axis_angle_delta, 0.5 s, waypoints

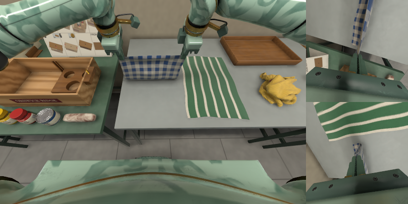R 568 -134 985, 26 0 -97, -97 0 -26, 2. L 561 138 984, 25 0 -97, -97 0 -25, 2. Base. Head 0 60. Camera 169 0 1271, 50 0 -87, 0 -100 0

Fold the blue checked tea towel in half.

right position: -5.0 0.0 -4.0; gripper: 0.3
left position: -5.0 0.0 -4.0; rotation: 0.78 -0.58 -0.24 0.1; gripper: 0.3
base: 0.0 0.0 0.0
